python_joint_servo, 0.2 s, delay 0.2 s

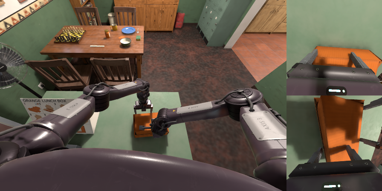R joints 70 17 -123 98 -44 -41 61, 370 -34 108, 30 6 -95, 93 21 30, 80. L joints 59 3 -96 39 -66 -8 137, 495 57 75, -12 -2 -99, 21 -98 0, 110. Torso joints 931. Base. Camera 128 9 850, 56 7 -83, 13 -99 0
right.servo_j([1.215, 0.298, -2.154, 1.714, -0.769, -0.712, 1.069])
right.gripper.move(0.080)
left.servo_j([1.038, 0.052, -1.681, 0.672, -1.146, -0.140, 2.388])
left.gripper.move(0.110)
torso.move(0.931)
base.move(0.000, 0.000, 0.000)

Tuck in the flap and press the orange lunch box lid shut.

right.servo_j([1.199, 0.284, -2.113, 1.665, -0.883, -0.551, 1.095])
left.servo_j([1.037, 0.047, -1.683, 0.663, -1.145, -0.136, 2.383])
